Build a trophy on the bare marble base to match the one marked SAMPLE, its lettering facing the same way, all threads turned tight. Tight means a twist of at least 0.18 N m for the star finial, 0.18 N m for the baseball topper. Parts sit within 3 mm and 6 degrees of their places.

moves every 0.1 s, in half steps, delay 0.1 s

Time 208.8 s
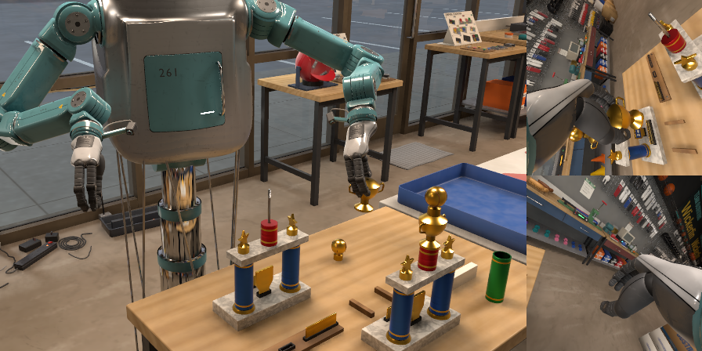C520 R415611503511594468504467406034t515522624i521571625m504572625e343593570 L551613537530595488535500594046t515484624i522424625m504422625e563567635

L409446489500482500500
L407448494500482500500
L403452496500482500500e470504428
L402456497500482500500
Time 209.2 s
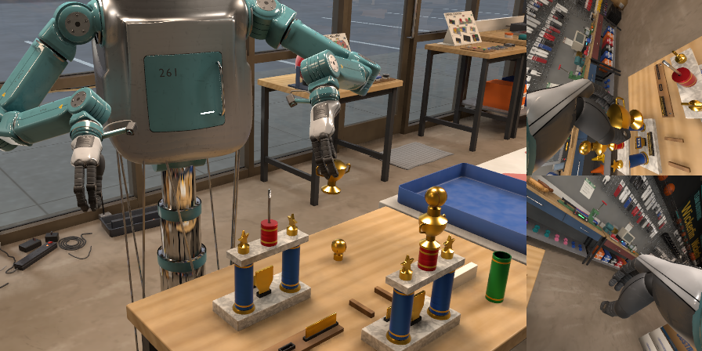C520 R415611503511594468504467406034t515522624i521571625m504572625e343593570 L531601535532595492522501598046t515484624i522424625m504422625e559570622

L402460497500482500500
L402468499501482502500
L414488499500484500500
L433510496500486500500
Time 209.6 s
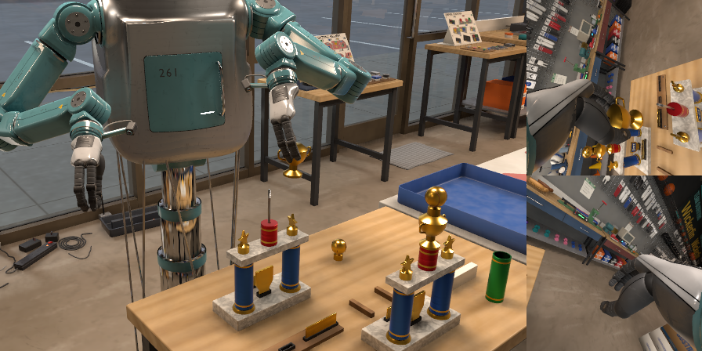C520 R415611503511594468504467406034t515522624i521571625m504572625e343593569 L510593534532595496509501600046t515484624i522424625m504422625e549571605

L459530499
L480538501502496499500
L494526501
hold
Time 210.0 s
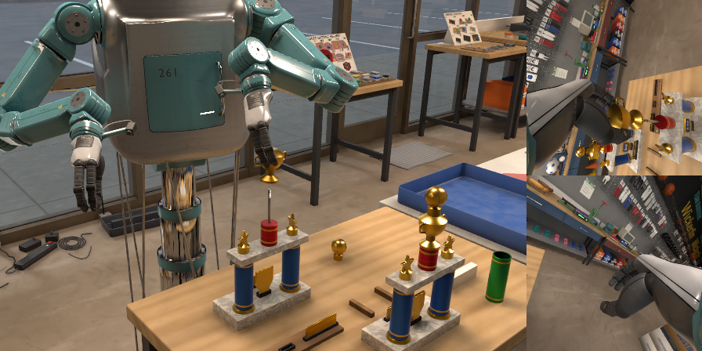C520 R415611503511594468504467406034t515522624i521571625m504572625e343593569 L500597534533595499501501600046t515484624i522424625m504422625e541575599

hold
hold
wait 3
L500502500
L501506497502500499500
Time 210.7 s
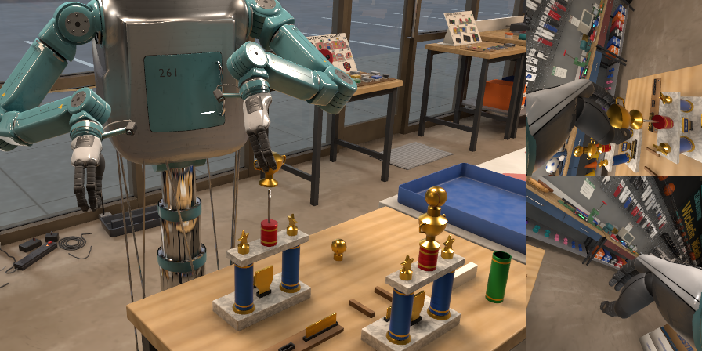C520 R415611503511594468504467406034t515522624i521571625m504572625e343593570 L500599534533594499501500600046t515484624i522424625m504422625e540575600

L501508497503500496500
L499508498503502496500
L500510500
L500510500
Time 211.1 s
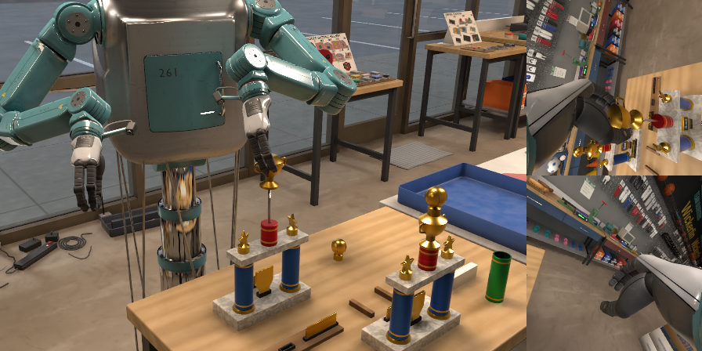C520 R415611503511594468504467406034t515522624i521571625m504572625e343593570 L500600533534594501502499600046t515484624i522424625m504422625e540575599

L500510500
L500510500
L500508500
hold
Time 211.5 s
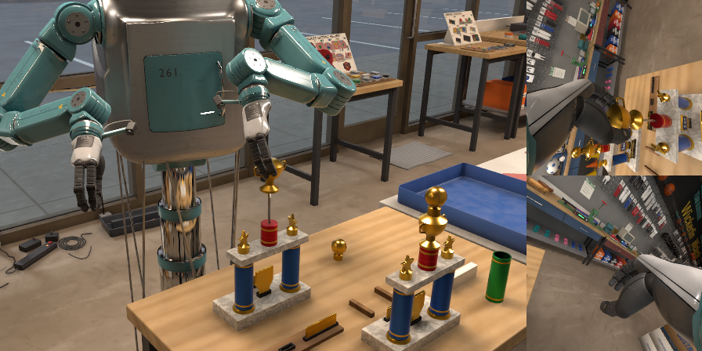C520 R415611503511594468504467406034t515522624i521571625m504572625e343593569 L500602533534594501502498600046t515484624i522424625m504422625e540576600

hold
hold
L500514500
L500534500
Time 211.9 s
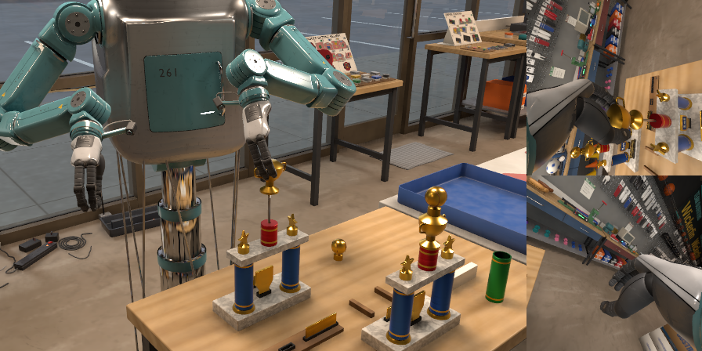C520 R415611503511594468504467406034t515522624i521571625m504572625e343593569 L500603533534594501502499600046t515484624i522424625m504423625e540577600

L500552500
L500560500e500516518
L500562500t502476494i498517497m500512497
L499550498t502484496i499512498m500508499
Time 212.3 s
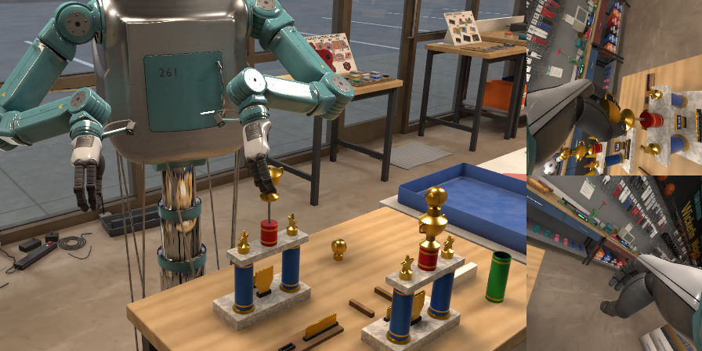C520 R415610503511594468504467406034t515522624i521571625m504572625e343592570 L500614534535594501502498600017t516467621i521438622m505431623e540580603

L499538498t501487496i500508498m500506499
L499528498t501485496i500509498m500505500
L500518500t502483495i500509498m500504500
Lt502482494
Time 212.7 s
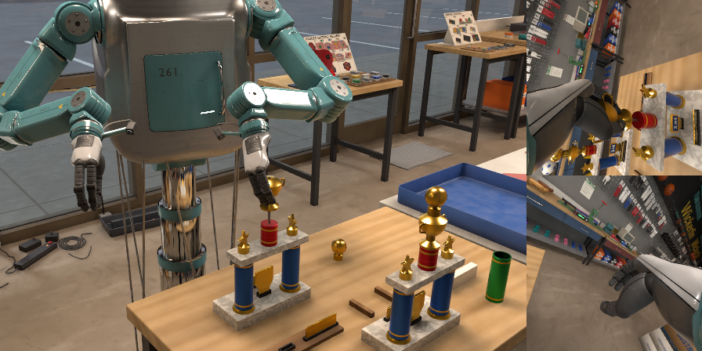C520 R415610503511594467504467406034t515522624i521571625m504572625e343592570 L500621534534594500502500600012t516467622i521440623m505439623e539583606

Li500510497
hold
L501500497500500500500
hold
